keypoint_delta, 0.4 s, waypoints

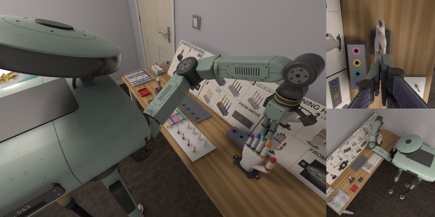R 337 466 363, 0 100 0, -87 0 -49, 1. Base. Camera 723, -5 67 74, 100 7 0

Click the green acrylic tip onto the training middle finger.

R500512500496500497504500502 B500500500
